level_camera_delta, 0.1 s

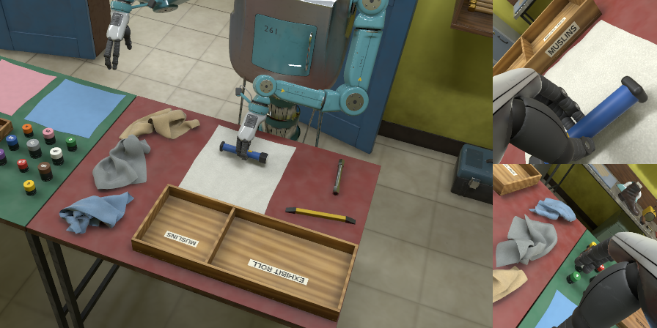R -337 1020 1488, 0 100 0, -29 0 -96, 96, tips 15 -12 123, 21 106 124, 4 106 125. L 67 1225 1289, 0 100 1, 35 -1 94, 18, tips 15 -31 124, 21 -64 125, 4 -65 125. Base. Camera 2025, 4 70 71, 100 -6 0

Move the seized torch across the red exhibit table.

R500500500 L497508501500500500485t502479493i499514496m500507497
